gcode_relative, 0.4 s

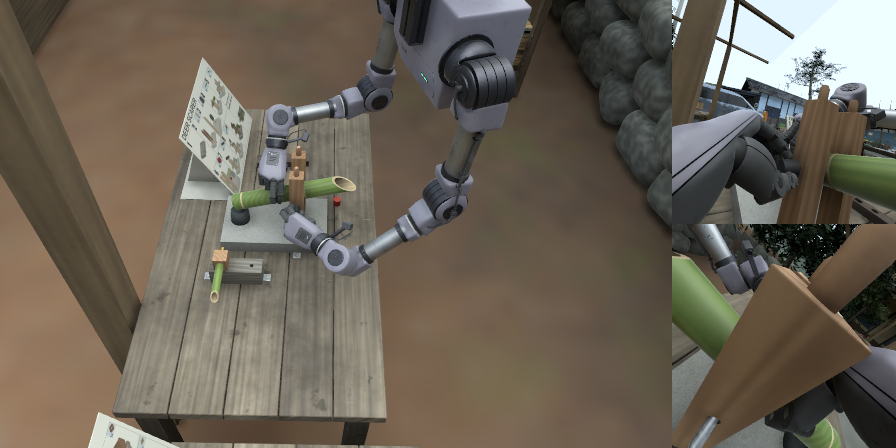R 420 -69 162, 8 11 -99, 36 92 13, 44, tips 15 14 125, 23 73 125, 5 74 125, -12 43 56, -28 40 51. L 391 25 179, -7 -90 -42, -81 30 -50, 15, tips 15 -30 124, 22 -60 125, 5 -60 125, -12 -43 55, -28 -40 51. Base. Camera 646 1003 1327, -23 -60 -76, -95 31 5

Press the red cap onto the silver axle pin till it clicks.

T1 G91 G1 X-0.1 Y0.3 Z0.3 A0.0 B0.0 C0.0 S38.6
T1 M100 (thumb) -6.6 -48.5 18.1
T1 M100 (index) 1.9 24.5 7.1
T1 M100 (middle) 0.0 22.3 8.3
T2 G91 G1 X0.0 Y0.0 Z0.0 A0.0 B0.0 C0.0 S0.8
